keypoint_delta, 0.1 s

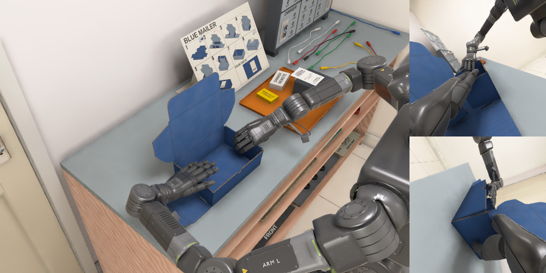R 143 925 904, -51 84 21, -67 -23 -71, 7, tips 15 47 122, 21 67 124, 4 70 123, -13 71 121, -28 74 109. L -18 936 706, 41 87 26, -59 47 -65, 30, tips 57 -104 74, 27 -143 97, 4 -154 102, -18 -145 97, -40 -123 85. Base. Camera 952, 0 69 72, 100 0 0

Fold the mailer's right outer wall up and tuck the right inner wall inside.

R504522501489496494499499503t505528484i499491498m500497499r500497499l501498500 L500502500497503498502499504t499501501i500500500r500500500l500500500 B500500500
